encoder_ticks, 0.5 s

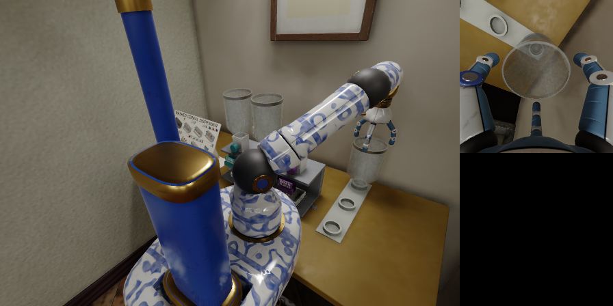R joints 38 59 48 59 -40 77 6, 635 -177 237, 0 0 -100, 100 -8 0, 130, tips 0 -73 147, 63 36 147, -63 37 147. Torso joints 580. Base. Camera -323 -253 716, 65 56 -52, 61 -79 -8
2485,2716,2592,2717,1587,2926,2121,130,0,-73,147,63,36,147,-63,37,147,580,0,0,2048

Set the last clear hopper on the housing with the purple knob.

2485,2727,2584,2729,1584,2903,2125,112,0,-66,147,54,31,147,-55,32,147,580,0,0,2048
